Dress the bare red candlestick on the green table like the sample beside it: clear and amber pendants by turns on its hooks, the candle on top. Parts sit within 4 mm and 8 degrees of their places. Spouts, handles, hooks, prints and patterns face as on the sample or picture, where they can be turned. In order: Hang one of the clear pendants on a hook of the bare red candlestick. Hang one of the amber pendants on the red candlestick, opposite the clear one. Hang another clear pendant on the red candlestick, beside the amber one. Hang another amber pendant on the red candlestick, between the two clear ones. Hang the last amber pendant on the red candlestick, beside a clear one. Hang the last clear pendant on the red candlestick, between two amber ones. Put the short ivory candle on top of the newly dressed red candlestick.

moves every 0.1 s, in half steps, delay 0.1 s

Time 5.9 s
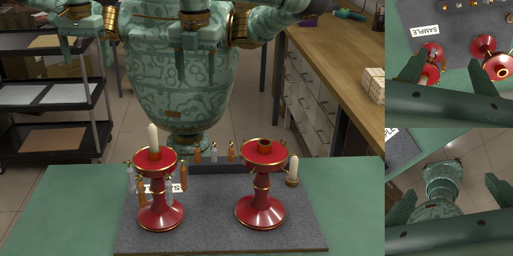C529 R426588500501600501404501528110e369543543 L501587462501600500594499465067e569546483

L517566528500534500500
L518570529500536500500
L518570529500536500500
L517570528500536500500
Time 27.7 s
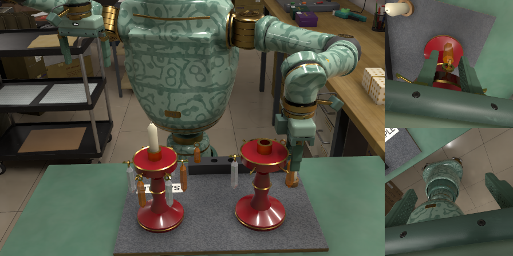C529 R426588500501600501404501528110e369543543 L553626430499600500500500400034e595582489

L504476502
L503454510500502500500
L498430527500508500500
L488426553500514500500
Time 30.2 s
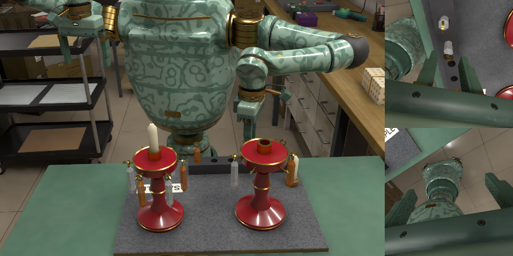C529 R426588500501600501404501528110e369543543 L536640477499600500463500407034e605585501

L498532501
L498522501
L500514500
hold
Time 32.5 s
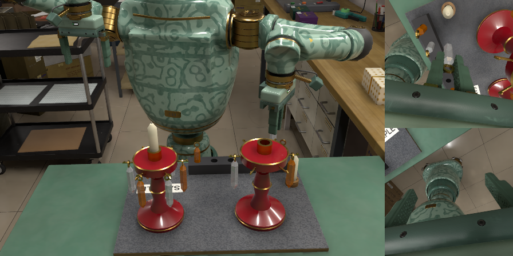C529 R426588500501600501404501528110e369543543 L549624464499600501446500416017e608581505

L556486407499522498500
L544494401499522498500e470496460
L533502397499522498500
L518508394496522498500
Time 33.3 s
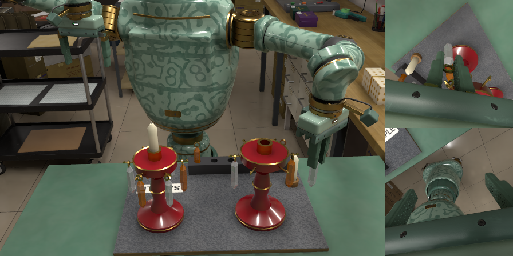C529 R426588500501600501404500528110e369543543 L563621420498600501421499438017e590582485

L433516461496516498500
L449510481497510500500
L470506491
L488502497500502500500
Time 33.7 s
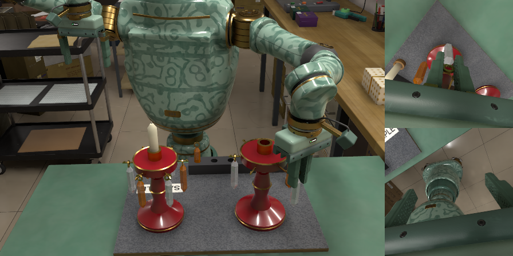C529 R426588500501600501404501528110e369543543 L550624410499600500414499448017e577584477

hold
hold
L497500505
L492500509499500498500
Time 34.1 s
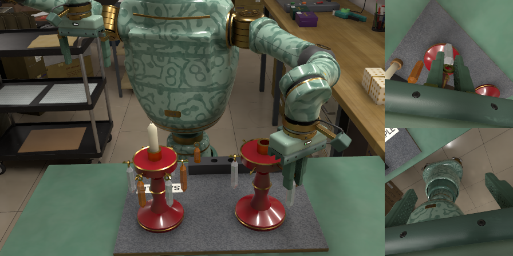C529 R426588500501600501404501528110e369543543 L549625410499600500414500449017e575584476

L491500515
L491500517
L489500519
L489500519
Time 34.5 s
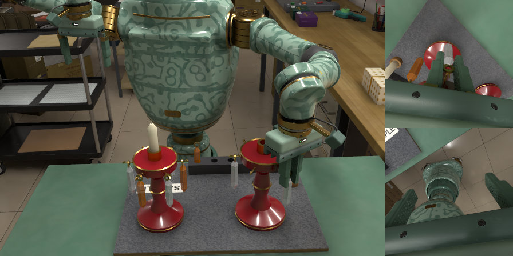C529 R426588500501600501404501528110e369543543 L547625412500600499414500449017e578584477

L493502513
L495506509
hold
hold
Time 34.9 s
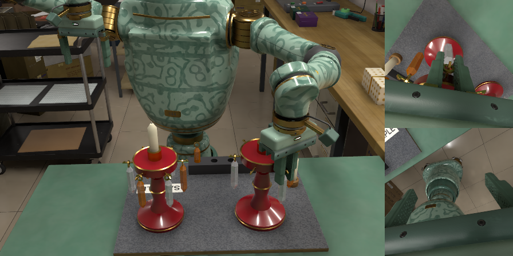C529 R426588500501600501404501528110e369543543 L545626415500600500414500449017e579585478

hold
L501500502500500500512
hold
hold
hold
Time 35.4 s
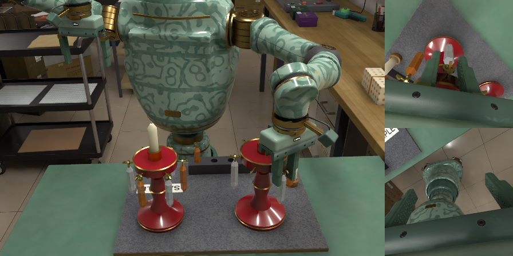C529 R426588500501600501404501528110e369543543 L545626416500600500414500449029e580585479

L500490500
L502476499
L505452506500508500500
L511428520500518500500
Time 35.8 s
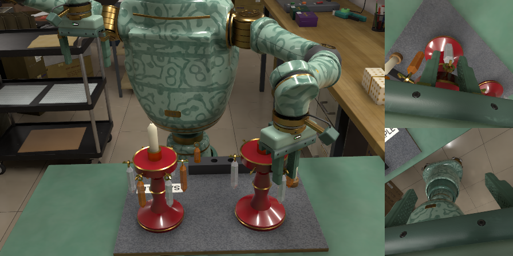C529 R426588500501600501404501528110e369543543 L546624415500600500414500449029e579584478

L519422546500528500500
L523440577500536500500
L526462600500540500500
L526482610501540502500
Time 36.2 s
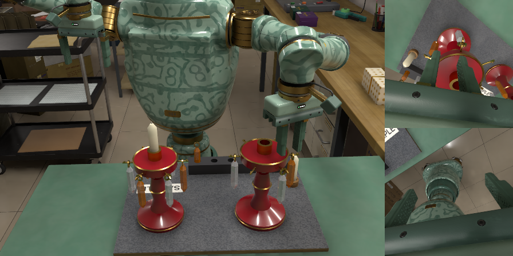C529 R426588500501600501404501528110e369543543 L548612422500600499407500462029e587578483

L524502614501540502500
L521520613503540500500
L517536612503538500500
L515548606503538500500
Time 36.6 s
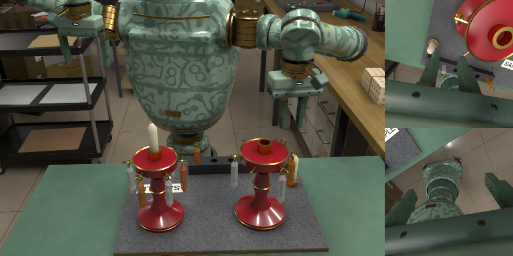C529 R426588500501600501404501528110e369543543 L554610447500600499400500494029e602579497

L513558600503540500500
L512566595503540500500
L510570584503538500500
L507570563503534500500
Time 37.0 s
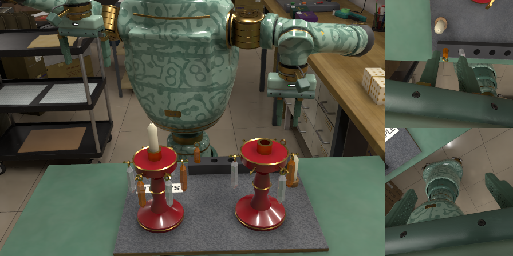C529 R426588500501600501404501528110e369543543 L557620465500600499402500518029e613581513

L504558537501524502500
L502540519500516500500
L501522507500508500500
hold
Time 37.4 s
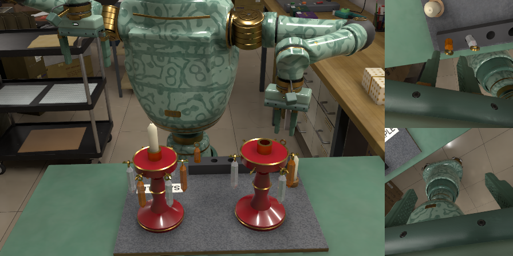C529 R426588500501600501404501528110e369543543 L559634477499600500408499540029e616580522

hold
hold
L500500500
L500502500
L500514500
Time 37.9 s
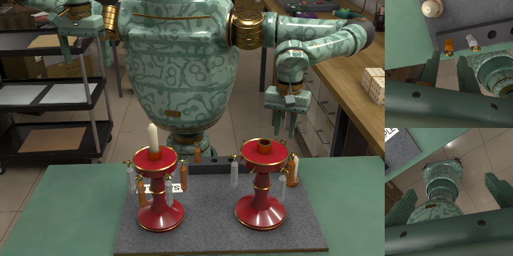C529 R426588500501600501404501528110e369543543 L559635477499600500409499541029e616580522

L500528500500502500500
L500538503
L500538503
L498534501
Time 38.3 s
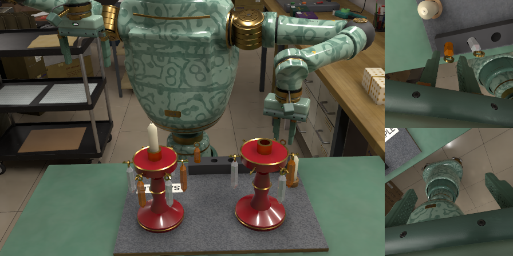C529 R426588500501600501404501528110e369543543 L559641477499600501409499541029e616580522

L500528500
L500518500
L501508502
L500502500
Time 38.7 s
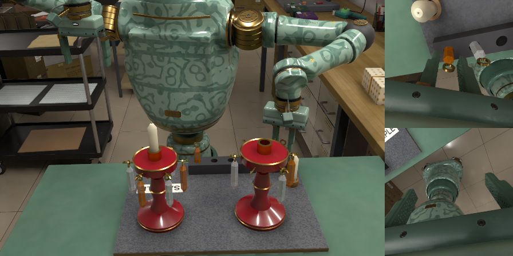C529 R426588500501600501404501528110e369543543 L558647477499600501409499541029e616581521

hold
hold
L500500500500500500481
hold
hold
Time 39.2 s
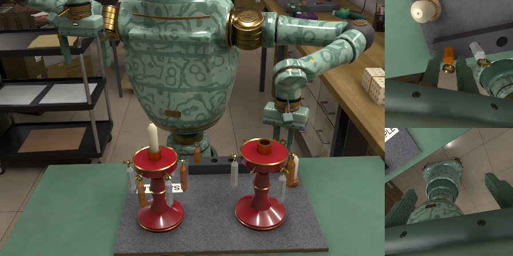C529 R426588500501600501404501528110e369543543 L558647477499600501409499541017e616581521

hold
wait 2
L500484503
L498468501
L499448498
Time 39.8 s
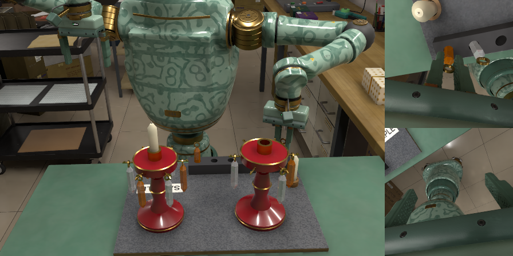C529 R426588500501600501404501528110e369543543 L558645477499600500409499541017e616581521

L495434497
L480418488500502500500
L463412476
L451412465502502499500
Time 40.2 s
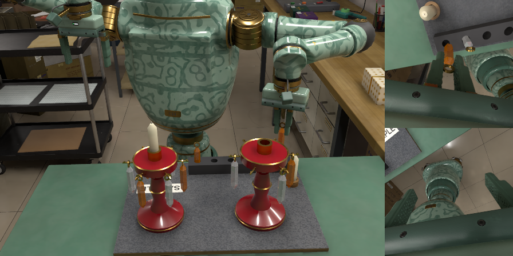C529 R426588500501600501404501528110e369543543 L556630475499600500409499542017e615580519

L441416458e457496411
L434422453500502500500
L432426450
L428432448500504500500
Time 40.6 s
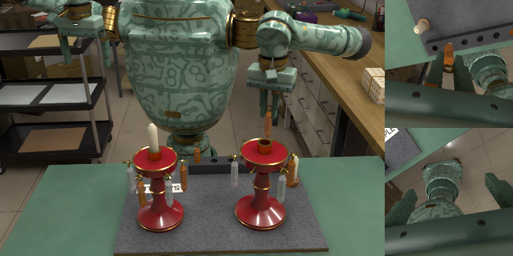C529 R426588500501600501404500528110e369543543 L546615468500600500410500543017e606580503

L425440445e427454428
L423448439e425446437
L423456436498502501500e424452446
L422472431
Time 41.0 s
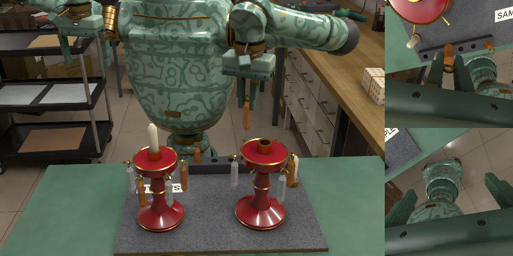C529 R426588500501600501404500528110e369543543 L528601454501600501410500545017e591571487

L421488427497502500500
L425510425497504500500
L431530422
L441552422
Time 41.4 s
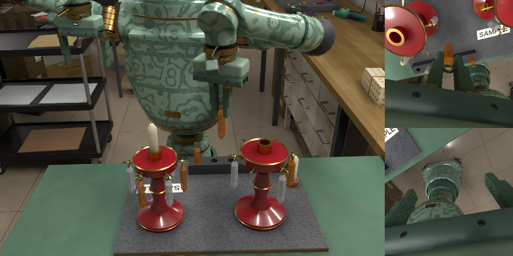C529 R426588500501600501404500528110e369543543 L512600439501600501412501547017e573567476

L451566426498502501500
L465578431
L479586432
L505586435496502501500
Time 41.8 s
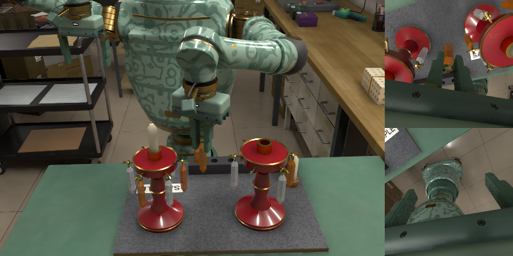C529 R426588500501600501404501528110e369543543 L502613424501600501412500548017e556576470

L531578439
L568554451497502500500
L592526465
L596502480498502501500
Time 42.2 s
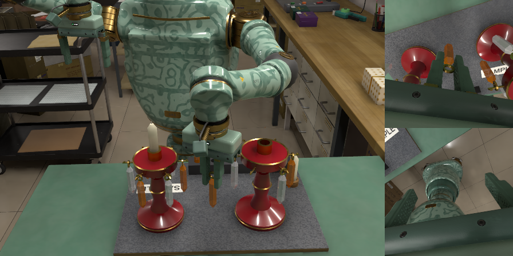C529 R426588500501600501404501528110e369543543 L510626412500600500413500549017e551586469

L579492491
L554490498500502500500
L531494501
L513496500
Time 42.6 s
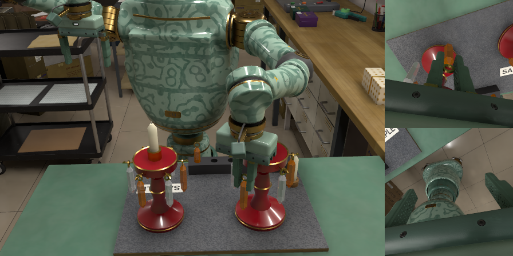C529 R426588500501600501404501528110e369543543 L524625410499600499413500550017e560586471

L506498501
hold
hold
L502500506502500499500
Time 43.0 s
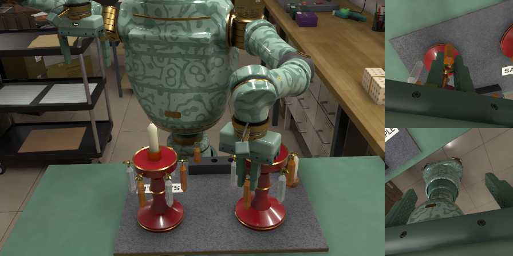C529 R426588500501600501404501528110e369543543 L525624410500600499413500550017e561586471

L504502512
L508502517
L509500518
L511498520
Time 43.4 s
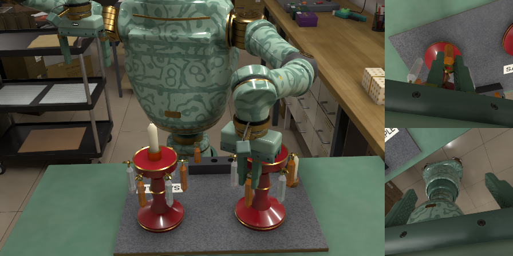C529 R426588500501600501404501528110e369543543 L527625412500600500413500550017e564587472

L511500520
L508504514
L505506509
hold
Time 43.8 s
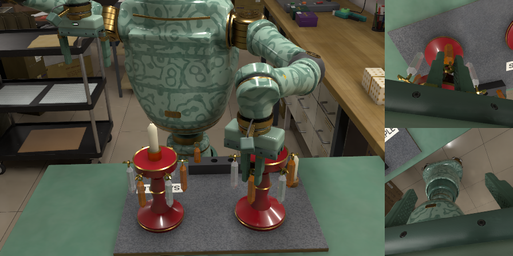C529 R426588500501600501404501528110e369543543 L529626415500600500413500550017e568587474

hold
hold
L500500500500500500517
hold
hold
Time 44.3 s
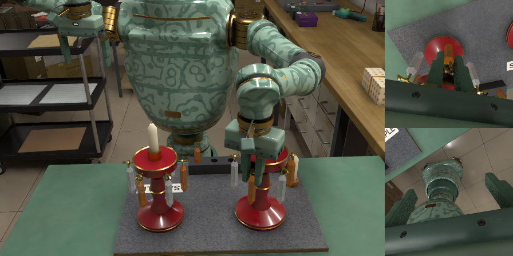C529 R426588500501600501404501528110e369543543 L529626415500600500413500550017e569588474

hold
L500492500
L499478498
L492456503500496500500
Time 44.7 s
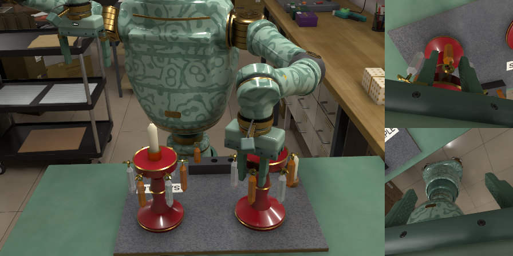C529 R426588500501600501404501528110e369543543 L529625415500600500413500550034e569587474

L486432514500492500500
L473426534500488500500
L463438560499486498500
L455458582500484500500
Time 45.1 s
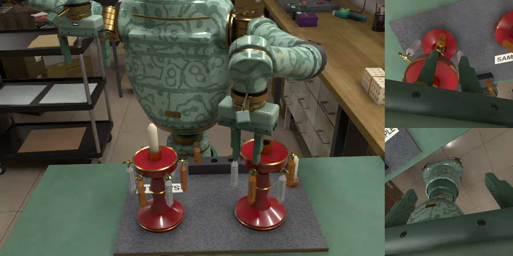C529 R426588500501600501404501528110e369543543 L525612420500600500410500544034e568580473

L452476594500484500500
L452492600501482502500
L453506599503482500500
L455520597503482500500
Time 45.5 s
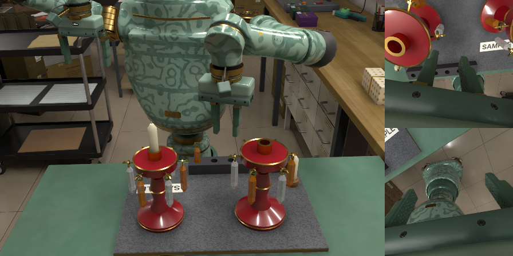C529 R426588500501600501404501528110e369543543 L515608439501600499406501533034e574574476

L455532597501482502500
L459542596501484502500
L461548595503484500500
L461554590503482500500
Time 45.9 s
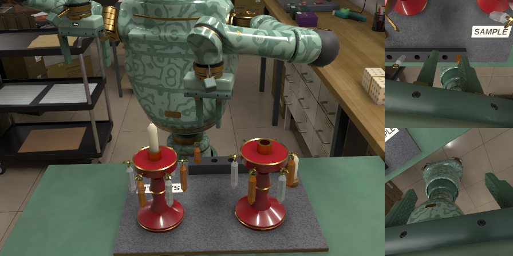C529 R426588500501600501404501528110e369543543 L507616459501600499402501521034e576574477

L463562585501482502500
L470564572501484502500
L480562552501488502500
L486552531501492502500
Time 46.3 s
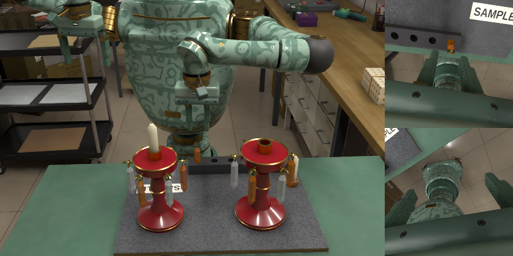C529 R426588500501600501404501528110e369543543 L501628475501600500400501509034e573578475

L494536515500494500500
L498518504500496500500
hold
hold
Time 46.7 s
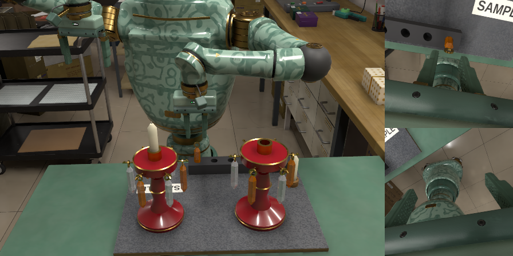C529 R426588500501600501404501528110e369543543 L500635478501600500400501505034e572583475

hold
hold
L501514502
L500528503
L500538503
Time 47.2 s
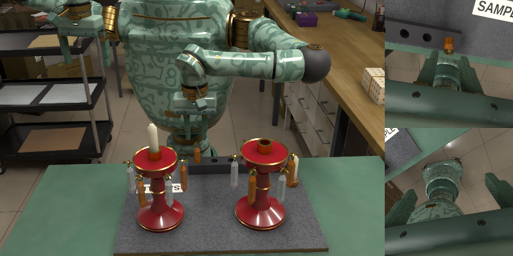C529 R426588500501600501404501528110e369543543 L500636478501600500400501505034e572583475

L501540502
L501536502
L501528502
L501518502
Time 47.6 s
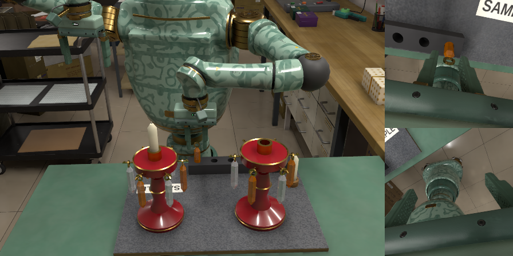C529 R426588500501600501404501528110e369543543 L500645478501600500400501505034e572589475

L500510500
hold
hold
L500498503500502500476
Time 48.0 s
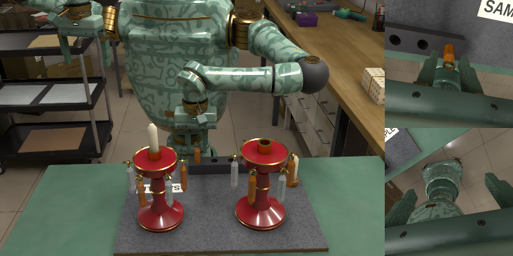C529 R426588500501600501404501528110e369543543 L500647478500600500400500505034e572591475

hold
hold
hold
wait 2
L500484500
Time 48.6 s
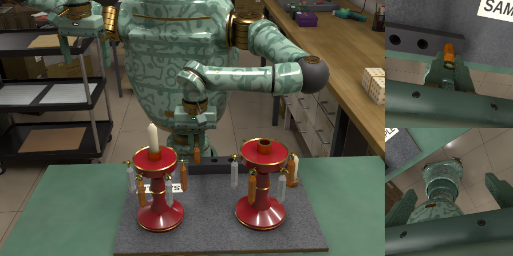C529 R426588500501600501404501528110e369543543 L500647478500600500400500506017e572591475

L500468500500498500500
L502448499500494500500
L508436494500490500500
L524430479500480500500
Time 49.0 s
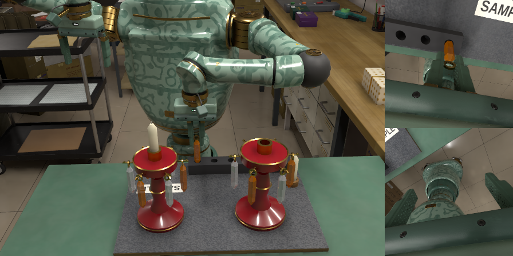C529 R426588500501600501404501528110e369543543 L500639478500600500400500503017e572587475

L542434459500468500500
L558446444500462500500
L564464436500462500500
L568478431500462500500
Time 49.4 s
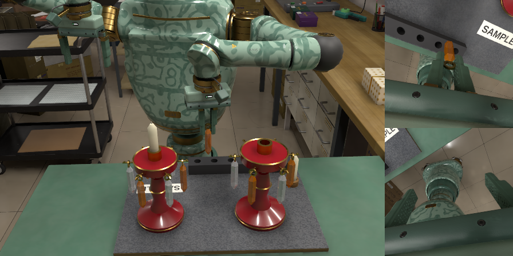C529 R426588500501600501404501528110e369543543 L509627469500600500402500481017e579577478

L570490431500462500500
L563496437499466498500
L553500448499472498500
L535500464499480498500
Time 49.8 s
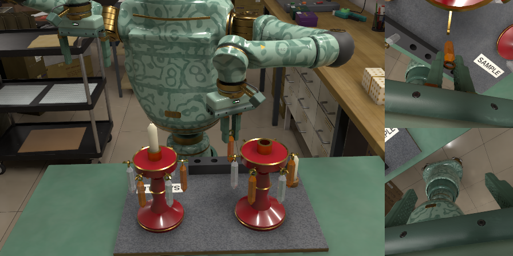C529 R426588500501600501404501528110e369543543 L522625455500600501410500456017e588577484

L521500481500488500500
L508498494
hold
hold
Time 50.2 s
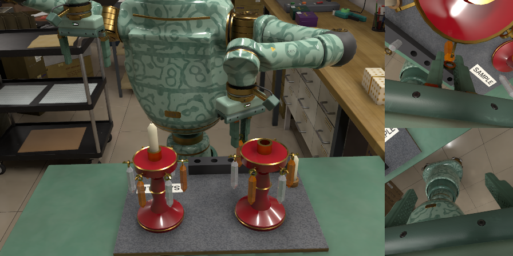C529 R426588500501600501404501528110e369543543 L526625451500600501414500450017e590577485

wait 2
L503502498
L505504493499502498500
L508502488
L509500485
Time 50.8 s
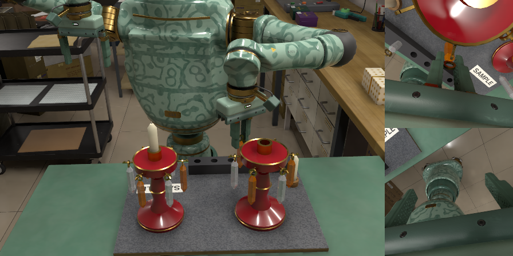C529 R426588500501600501404501528110e369543543 L526625450500600500413500450017e590577485

L512500483
L510500484
L508504488
L505506493
